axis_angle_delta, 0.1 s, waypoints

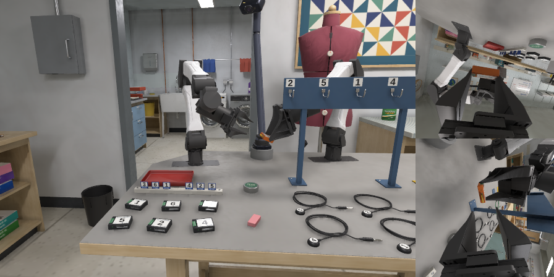R 201 -111 980, 0 89 -46, 2 46 89, 45. L 186 -22 938, -3 -93 -38, 100 1 -8, 49. Camera 1100 -304 1152, -97 5 -23, 6 100 -1

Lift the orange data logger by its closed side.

right position: 0.0 0.0 0.0; rotation: -0.58 -0.36 0.73 0.1
left position: 0.0 0.0 0.0; rotation: 0.43 0.36 0.83 0.3; gripper: 3.9
